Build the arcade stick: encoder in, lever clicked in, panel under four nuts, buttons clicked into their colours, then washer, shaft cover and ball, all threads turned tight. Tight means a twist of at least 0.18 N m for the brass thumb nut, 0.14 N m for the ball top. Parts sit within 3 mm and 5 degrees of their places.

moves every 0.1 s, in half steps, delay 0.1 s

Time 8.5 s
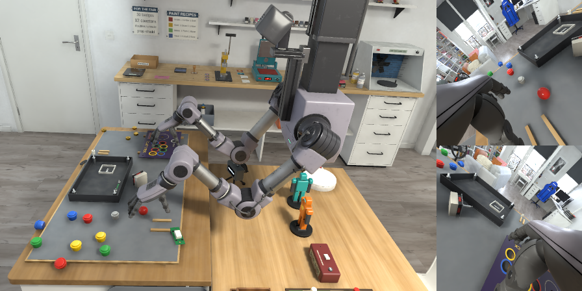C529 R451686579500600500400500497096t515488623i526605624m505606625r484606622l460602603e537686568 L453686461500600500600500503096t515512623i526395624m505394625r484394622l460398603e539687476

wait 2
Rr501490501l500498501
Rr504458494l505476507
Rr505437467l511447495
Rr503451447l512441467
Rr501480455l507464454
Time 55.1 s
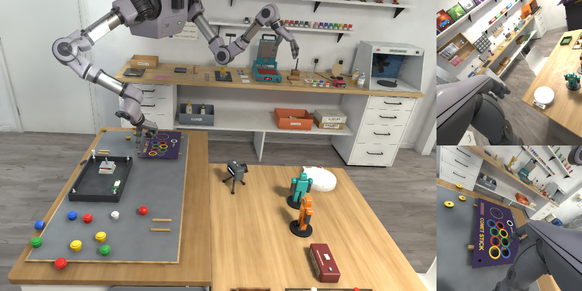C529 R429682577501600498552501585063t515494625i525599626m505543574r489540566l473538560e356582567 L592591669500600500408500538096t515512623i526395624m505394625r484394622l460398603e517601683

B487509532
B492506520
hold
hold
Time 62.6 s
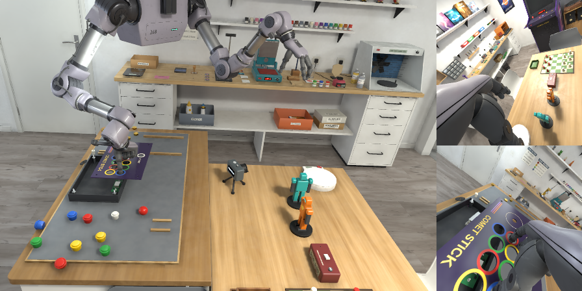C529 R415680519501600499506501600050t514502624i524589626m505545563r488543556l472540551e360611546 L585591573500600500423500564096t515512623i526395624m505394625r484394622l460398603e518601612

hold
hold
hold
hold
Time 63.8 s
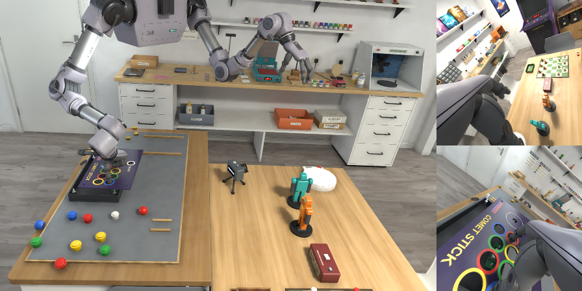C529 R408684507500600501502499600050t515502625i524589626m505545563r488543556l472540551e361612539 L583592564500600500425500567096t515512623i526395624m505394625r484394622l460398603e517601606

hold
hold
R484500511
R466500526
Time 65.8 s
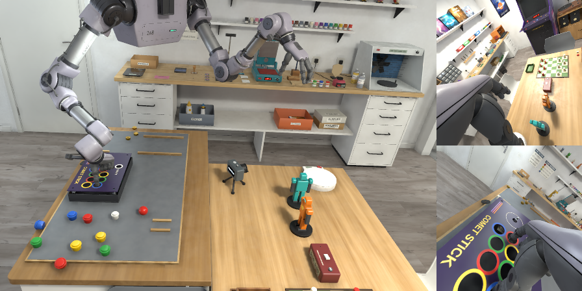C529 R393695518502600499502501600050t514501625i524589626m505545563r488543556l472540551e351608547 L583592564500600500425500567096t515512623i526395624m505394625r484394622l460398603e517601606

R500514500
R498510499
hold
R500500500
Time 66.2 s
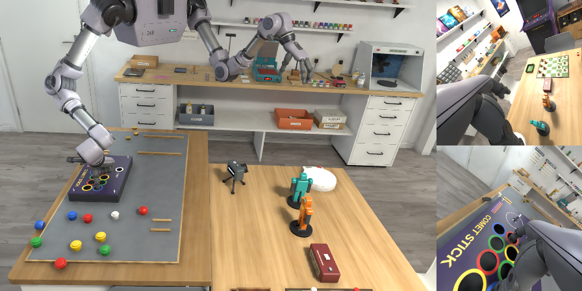C529 R393699518501600499503501600050t514501625i524589626m505545563r488543556l472540551e354610549 L583592564500600500425500567096t515512623i526395624m505394625r484394622l460398603e517601606

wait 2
R500502500t503519500i499483499
Rt500501500i500500501
Rt500499500i500501500
hold
Rt500499500i500499500
R500496500i500500501
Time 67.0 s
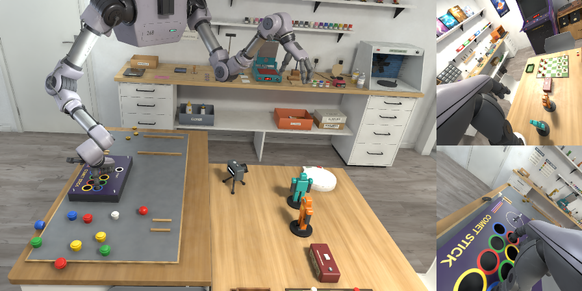C529 R393699518501600499503501600054t514499624i525592626m505545563r488543556l472540551e354610549 L583592564500600500425500567096t515512623i526395624m505394625r484394622l460398603e517601606

R500480500t500496500i500504500m500500501
R500462500t501493500i501508500m500499505r500498504l500499504
R500454500i501506499m500500506r500497506
R500458500t501499500m500500506r500497507l500499505
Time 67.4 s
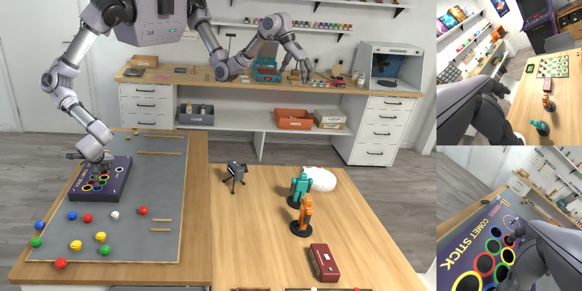C529 R393693518501600499503501600063t514493624i525599626m505544566r488542559l472539553e351608547 L583592564500600500425500567096t515512623i526395624m505394625r484394622l460398603e517601606

R500474500m500500506r500499505l500499504
Rm500499505r500500504l500499504
hold
hold
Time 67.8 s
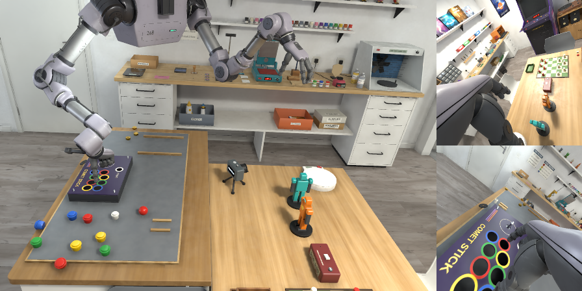C529 R393689518501600499503501600063t515493624i525599625m505543573r489540565l473538559e346604545 L583592564500600500425500567096t515512623i526395624m505394625r484394622l460398603e517601606

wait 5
Rm500500501
Rt500498500i500502500m500501512
Rt500497499i500504499m500511532
Rt500496499i501505499m500540546
Rt500497499i500504499m500559535
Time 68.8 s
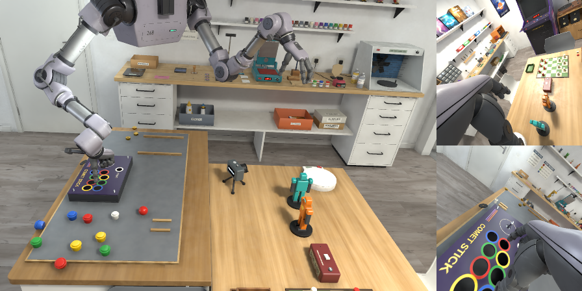C529 R393689518501600499503501600067t515491624i526601625m505544590r489540566l473538559e347604545 L583592564500600500425500567096t515512623i526395624m505394625r484394622l460398603e517601606

Rm500548516
Rm500526502
hold
hold
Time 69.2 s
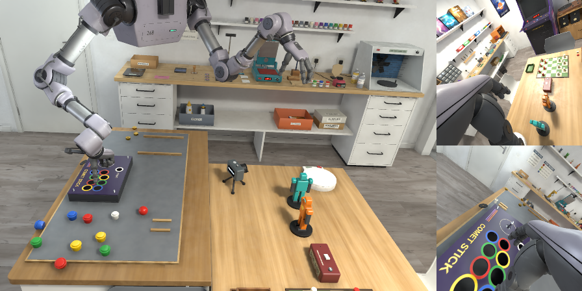C529 R393689518501600499503501600096t515488623i526605624m505604626r489540566l473538559e347604545 L583592564500600500425500567096t515512623i526395624m505394625r484394622l460398603e517601606

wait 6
Rt501502501i500499501
R500496500500506500500t500508501i499492501m500496500
R500494500500514500500t500511501i499489501m500493500
R497490497500522500500t500511501i499488500m500490500
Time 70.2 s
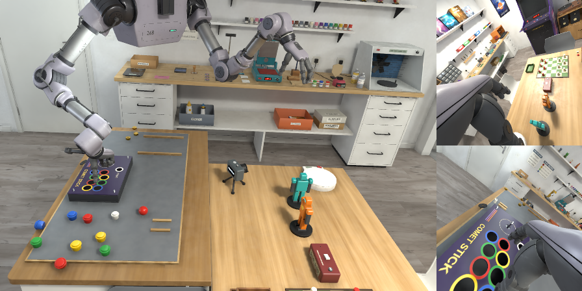C529 R393689518501600499504501600096t515490624i526602625m505605625r489540566l473538559e346603544 L583591564500600500425500567096t515512623i526395624m505394625r484394622l460398603e517601606

R497486497501528498500t500509501i499490500m500490500
R497482497501534498500i499490500m500489500
R497482497502534501500t500502498i499490500m500489500
R497484495502534501500t500501498i499490500m500489500
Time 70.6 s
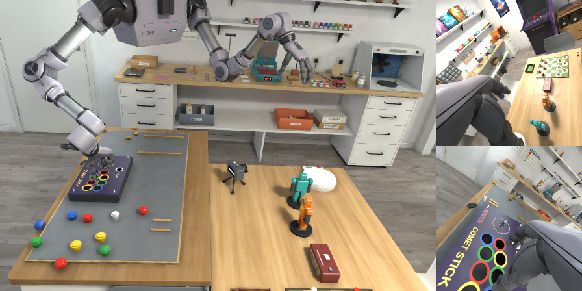C529 R392686517501600499525501597070t515504626i524587625m505592625r489540566l473538559e340595539 L583592564500600500425500567096t515512623i526395624m505394625r484394622l460398603e517601606

R497486495501532498500t500505499i499490500m500490500
R495488496501526498500t500508500i500495500m500490500
R496492499500518500500t500510500i500495500
R500496500t500511500i500496500m500495500
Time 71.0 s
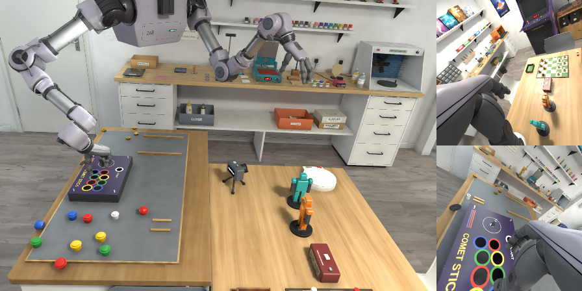C529 R392683516501600500546500589053t515509624i523575625m505578625r489540566l473538559e334584533 L583592564500600500425500567096t515512623i526395624m505394625r484394622l460398603e517601606

Rt500511500m500496500
R500500500501500498500t501514498i499492499m500491498r500500499l500500499
Rt500499500i500499500m500499500r500500501l500499500
Rt500499500i500502500m500501500r500500501
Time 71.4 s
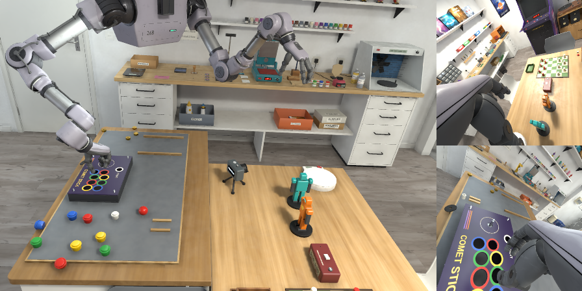C529 R392682516501600500550500587028t516525624i522568625m505569624r489540566l473538559e334582532 L583592564500600500425500567096t515512623i526395624m505394625r484394622l460398603e517601606

Rl500500501 B500501500
B499504495
Rr500500499 B498510485
B497518473
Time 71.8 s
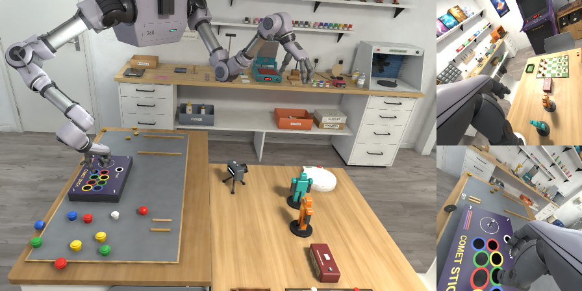C529 R391682517501600500550500587035t515522624i523571625m505572625r489540567l473538560e334582533 L583591564500600500426500567096t515512623i526395624m505394625r484394622l460398603e517601606

B496525462
B495532453
B494537445
B493543436
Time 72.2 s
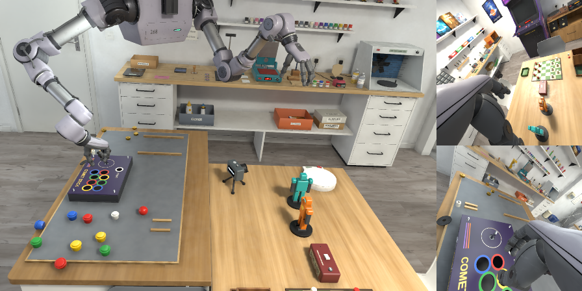C529 R386682533501600500561500580035t515522624i523572625m505572625r489540566l473538560e331582561 L582592555500600500435500576096t515512623i526395624m505394625r484394622l460398603e523601605

B493547431
B493550426
B494551424
B494553421
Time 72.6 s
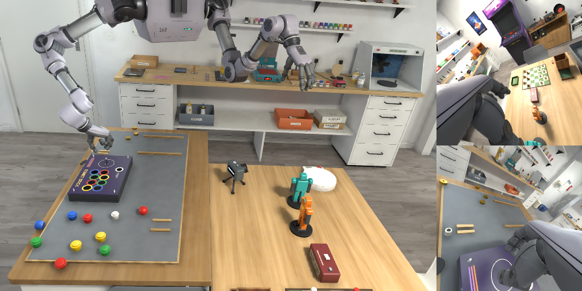C529 R382682561501600499576500565035t515522624i523572625m505572625r489540566l473538560e334582601 L578592541500600500452500588096t515512623i526395624m505394625r484394622l460398603e532601602

B493553421
B493553422
B493549427
B494547430
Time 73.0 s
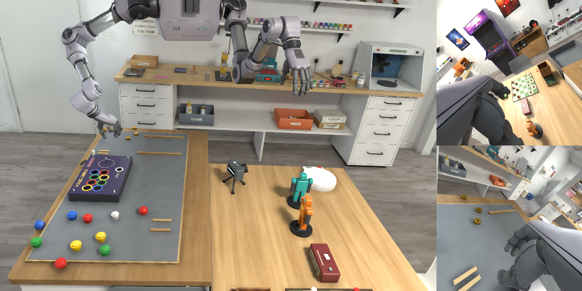C529 R384682589501600499588499548035t515522624i523572625m505572625r489540566l473538560e343582633 L572592529500600500472500596096t515512623i526395624m505394625r484394622l460398603e538601599

B494542437
B495537445
B495530455
B496525462
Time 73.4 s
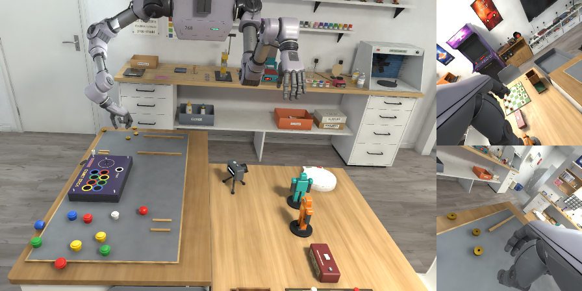C529 R392682616501600499596500528035t515522624i523572625m505572625r489540566l473538560e363582670 L563592517500600500493500600096t515512623i526395624m505394625r484394622l460398603e545601592

B497518472
B498511484
hold
hold
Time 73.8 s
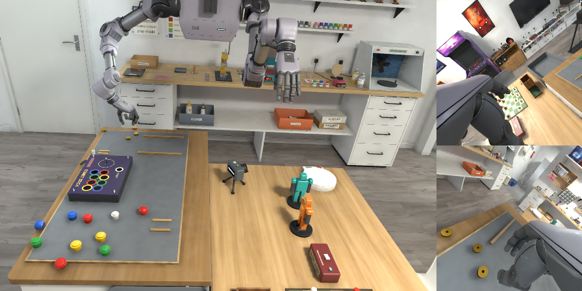C529 R396682625501600499598500521035t515522624i523572625m505572625r489540566l473538560e369582678 L559591514500600500500500600096t515512623i526395624m505394625r484394622l460398603e546601591

hold
hold
hold
R498512499500504500500
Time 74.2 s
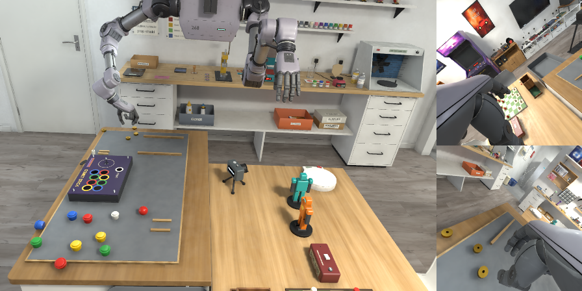C529 R396682624501600499598500521035t515522624i523572625m505572625r489540566l473538560e369582678 L559592514500600500500500600096t515512623i526395624m505394625r484394622l460398603e546601591

R496526501500510500500
R493544502502518501500
R491556501502522501500
R493548502500518500500
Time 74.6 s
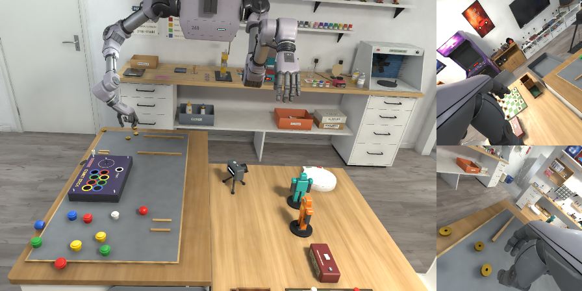C529 R394689624500600500599500512035t515522624i523572625m505572625r489540566l473538560e375590680 L559592514500600500500500600096t515512623i526395624m505394625r484394622l460398603e546601591

R496532501500514500500
R496514499
hold
hold
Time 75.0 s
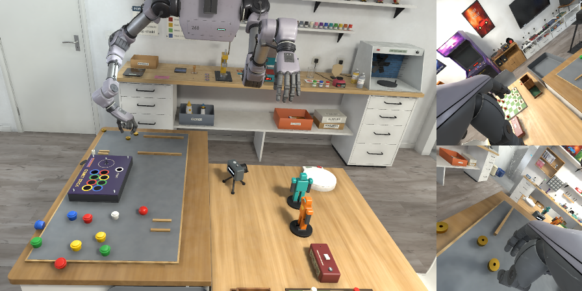C529 R394695624501600500600499503035t515522624i523572625m505572625r489540566l473538560e378594680 L559592514500600500500500600096t515512623i526395624m505394625r484394622l460398603e546601591

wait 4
R498500499
hold
hold
hold
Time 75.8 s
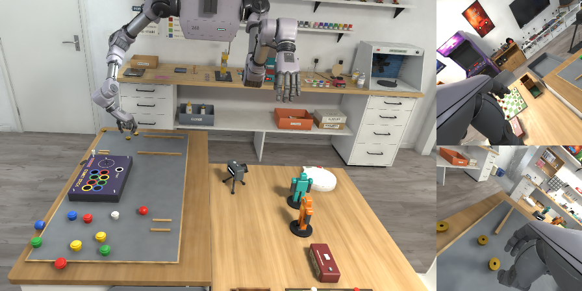C529 R393695624500600500600500504035t515522624i523572625m505572625r489540566l473538560e378594680 L559592514500600500500500600096t515512623i526395624m505394625r484394622l460398603e546601591

R500510506
R501522511
R502534511
R499540508
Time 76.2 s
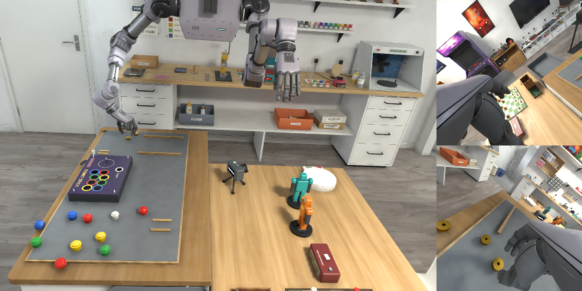C529 R393699626501600500600499503035t515522624i523572625m505572625r489540566l473538560e381597680 L559592514500600500500500600096t515512623i526395624m505394625r484394622l460398603e546601591

R500538506
R499526502
R500514500
hold
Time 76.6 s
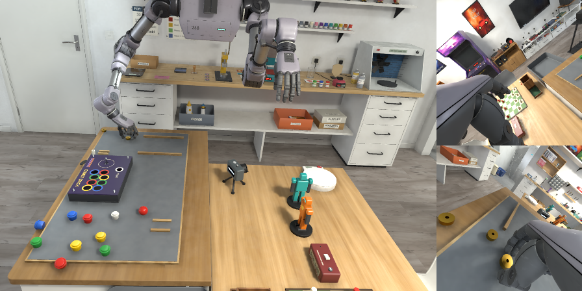C529 R393706627501600500600499504035t515522624i523572625m505572625r489540566l473538560e386602678 L559591514500600500500500600096t515512623i526395624m505394625r484394622l460398603e546601591

hold
hold
Rt500503500i500497500m500497500
Rt500504500i500495500m500496500
Rt500504500m500496500
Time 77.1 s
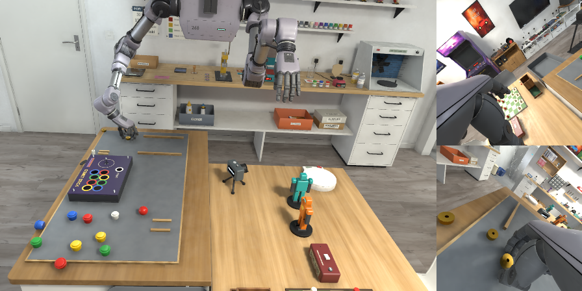C529 R393706627500600500600500504030t515524624i522569625m505569625r489540566l473538560e386602678 L559592514500600500500500600096t515512623i526395624m505394625r484394622l460398603e546601591

Rt500504500i500495500m500496500
Ri500495500m500496500
Rt500503500i500495500m500496500
Rt500504500i500495500m500496500
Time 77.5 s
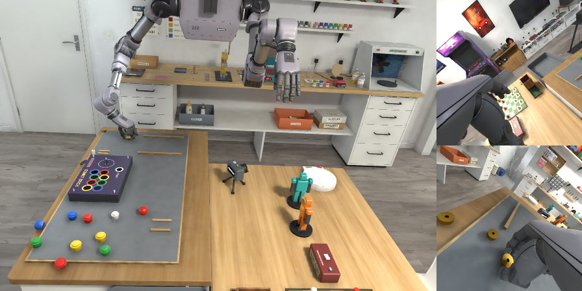C529 R393706627500600500600500503021t515527624i522564626m505564625r489540566l473538560e386602678 L559592514500600500500500600096t515512623i526395624m505394625r484394622l460398603e546601591

Rt500499500i500501500m500495500
Rt500501500i500498500m500500501
Rt500507499i500496499m500499499l500500499
Rt501512497i499493498m500497498r500500497l500500497
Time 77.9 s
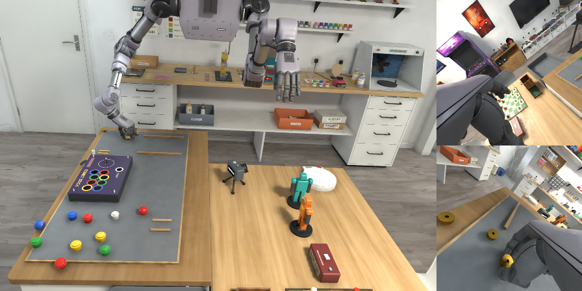C529 R393706627500600500600500504021t515527625i522563626m505563626r489540566l473538560e386602678 L559592514500600500500500600096t515512623i526395624m505394625r484394622l460398603e546601591

Rm500496498
R500490500t501511497i499493498m500494498r500500497l500500497
R500472500r500500497
R501458484500502500500t501511497l500500498
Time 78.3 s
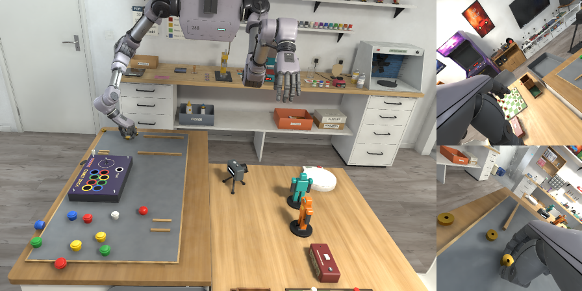C529 R393704627500600500600500503018t515529624i522562625m505562625r489540562l473538556e385601679 L559591514500600500500500600096t515512623i526395624m505394625r484394622l460398603e546601591

R510454453500506500500t502512497r500500497l500500498
R517460424500508500500r500501497l500500498
R522472410500510500500l500501498
R522480408500510500500t501513497i499493498r500501498l500501498
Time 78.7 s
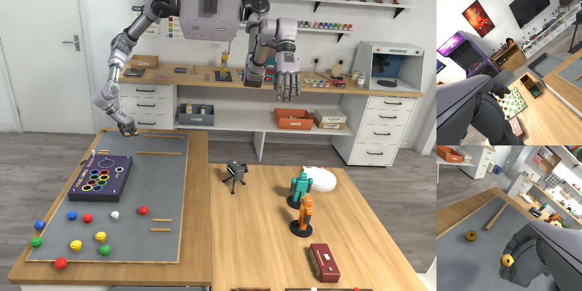C529 R397695613500600500600500498018t515529624i522562626m505562625r488541558l473538553e382600675 L559592514500600500500500600096t515512623i526395624m505394625r484394622l460398603e546601591

R522482404500512500500r500501498l500501498
R520482403500512500500i499492498m500494498
R522482404500510500500r500501499l500501499
R522482404500510500500t502514496m500493497r500501499l500501499
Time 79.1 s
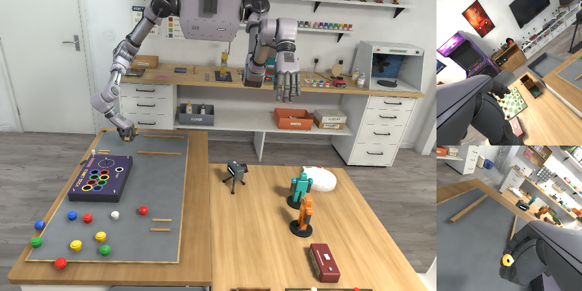C529 R401691592500600500599500490018t515529624i522561626m505562625r488542556l472539551e388609663 L559592514500600500500500600096t515512623i526395624m505394625r484394622l460398603e546601591

R522482404498510499500
R521484406497510501500l500501500
R521486406499512502500t502515496
R520488416500510500500i499492497
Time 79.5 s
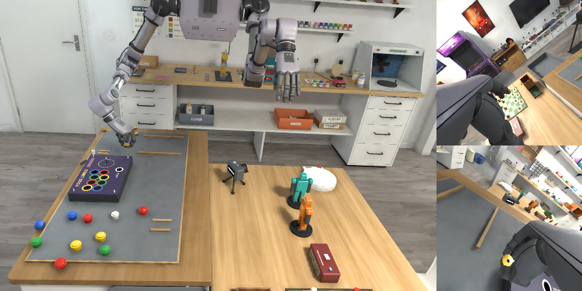C529 R406687571500600500598500482018t515529624i522561626m505562625r488543555l472540551e397615648 L559592514500600500500500600096t515512623i526395624m505394625r484394622l460398603e546601591

R514492441500506500500
R508496465500504500500
R503498484
hold
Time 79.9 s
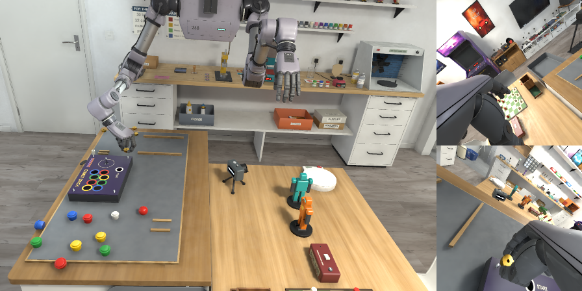C529 R409686563500600500598500478017t515529624i522561625m505562625r488543555l472540551e401617640 L559591514500600500500500600096t515512623i526395624m505394625r484394622l460398603e546601591

hold
R500500500
hold
hold
R503520503
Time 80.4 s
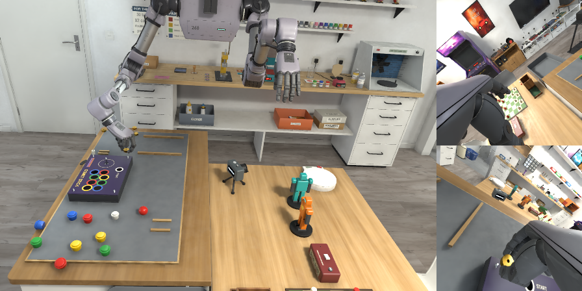C529 R408686563500600500598500478017t515529624i522561625m505562625r488543555l472540551e401617640 L559592514500600500500500600096t515512623i526395624m505394625r484394622l460398603e546601591

R507538504
R507538504
R502528501
R498514499
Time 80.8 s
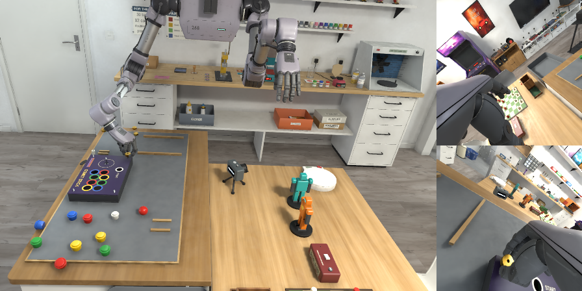C529 R409694563500600500598500478017t515529624i522561625m505562625r488543555l472540551e405618638 L559592514500600500500500600096t515512623i526395624m505394625r484394622l460398603e546601591

R500504500
hold
hold
R499502497499544502500
R499504497499588502500
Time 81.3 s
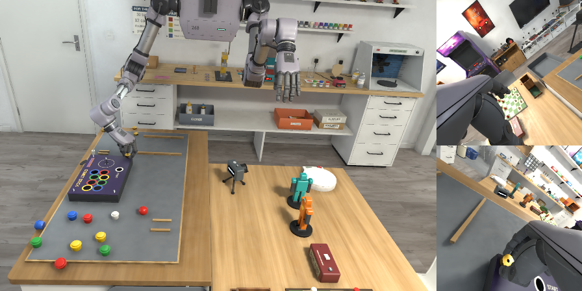C529 R409694563500600500598500478017t515529624i522561625m505562625r488543555l472540551e405618638 L559592514500600500500500600096t515512623i526395624m505394625r484394622l460398603e546601591

R500502500500602500500
R500502500500604500500
R498502499498608499500
R498502499497608501500
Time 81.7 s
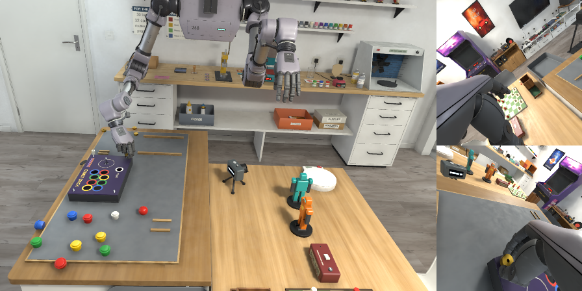C529 R409694563500600501561501421017t515529624i522561625m505561625r488543555l472540551e407620655 L559592514500600500500500600096t515512623i526395624m505394625r484394622l460398603e546601591

R498502499499604502500
R500502500499602502500
R498502499499602502500
R499502502499604502500
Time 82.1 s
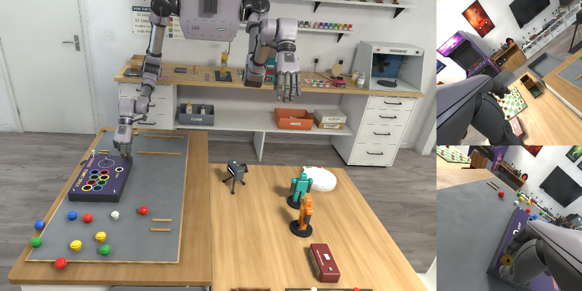C529 R409694563501600501478501402017t515529624i522561625m505562625r488543555l472540551e429625663 L559592514500600500500500600096t515512623i526395624m505394625r484394622l460398603e546601591

R499502502499604502500
R499502502499608502500
R499502502501606503500
R499502502501608503500
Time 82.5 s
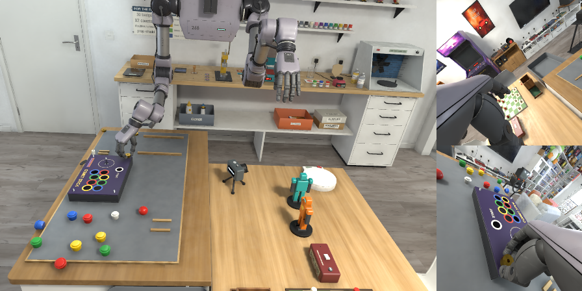C529 R409694563501600500422501437017t515529624i522561625m505562625r488543555l472540551e439626657 L559591514500600500500500600096t515512623i526395624m505394625r484394622l460398603e546601591

R499502502501608503500
R499502502502604501500
R499502502502606501500
R499502502502606501500
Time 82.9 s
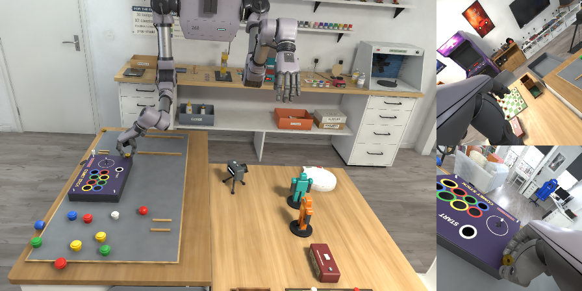C529 R409694563501600499402501521017t515529624i522561625m505562625r488543555l472540551e445624633 L559592514500600500500500600096t515512623i526395624m505394625r484394622l460398603e546601591

R501502503502604501500
R501502503503606499500
R501502503501606498500
R502500501501602498500
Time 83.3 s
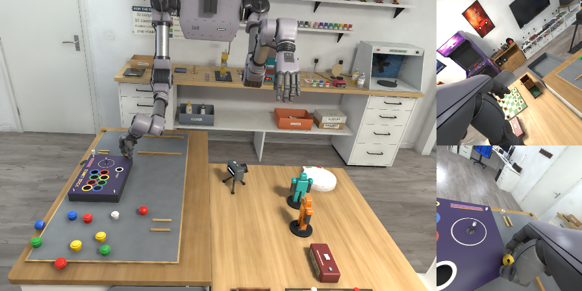C529 R409694563500600499446500584017t515529624i522561625m505562625r488543555l472540551e439618614 L559592514500600500500500600096t515512623i526395624m505394625r484394622l460398603e546601591

R502500501503568499500
hold
hold
hold
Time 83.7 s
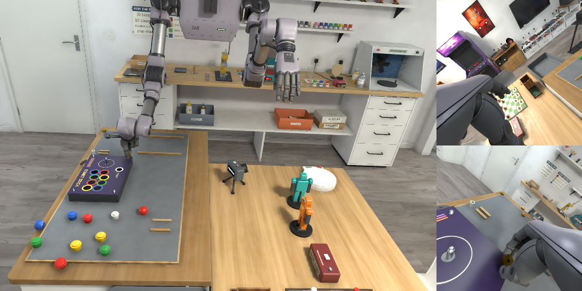C529 R409694563500600500482500598017t515529624i522561625m505562625r488543555l472540551e435615609 L559592514500600500500500600096t515512623i526395624m505394625r484394622l460398603e546601591

Rt501508498i500496499m500496499
R502502501500492500500t500501500i500499500m500499500
R502502501500454500500t500499500i500501500m500501500
R502502501498414499500
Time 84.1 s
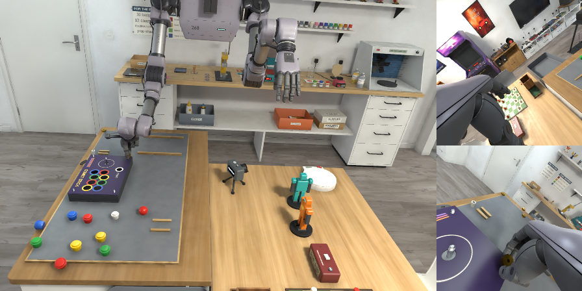C529 R408694563500600500468500595020t515528625i522563626m505563626r488543555l472540551e437617611 L559591514500600500500500600096t515512623i526395624m505394625r484394622l460398603e546601591

R502502501500396500500t500499500i500501500m500501500
R500502500499392502500m500501500
R501500498499390502500t500496500i500503500m500505500
R502500501499390502500i501506500m500505500r500498504l500498504
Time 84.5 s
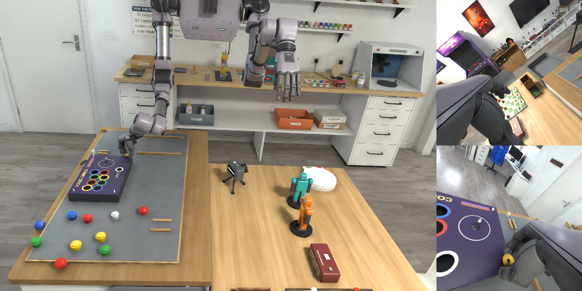C529 R409694563501600500410500544024t515526625i522565626m505565625r488543555l472540551e444623629 L559591514500600500500500600096t515512623i526395624m505394625r484394622l460398603e546601591

R499500502497390501500r500499505l501497505
R499500502498390499500t500500499i500502500r500500506l501498506
R500498500498390499500t500501500r500499506l500499504
R500498500497390501500l500500503
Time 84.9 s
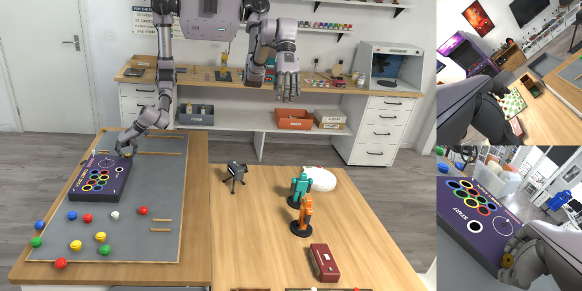C529 R409694563501600501407501464030t515524624i522569626m505569625r489541563l473538558e443626650 L559592514500600500500500600096t515512623i526395624m505394625r484394622l460398603e546601591

R499498502497390501500r500499503
R499500502498392499500
R498498499498394499500r500500501
R498498499498394499500
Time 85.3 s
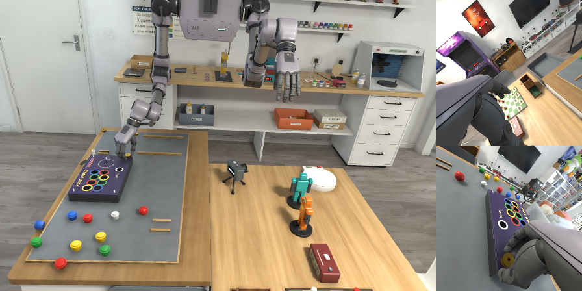C529 R409695563500600501462501408029t515524625i522569626m505569625r489540566l473538559e431625663 L559592514500600500500500600096t515512623i526395624m505394625r484394622l460398603e546601591

R498498499498396499500
R498498499499396497500
R498496499499394497500
R500496500499390497500
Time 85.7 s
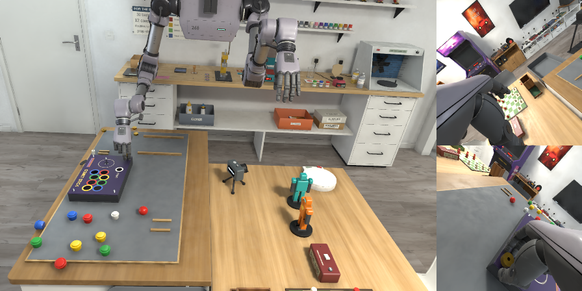C529 R409695563499600501538501407029t515524625i522569626m505569625r489540566l473538559e412621660 L559592514500600500500500600096t515512623i526395624m505394625r484394622l460398603e546601591

R500498500501392498500
R501498498501390498500
R499496497501390496500
R499496497501388496500
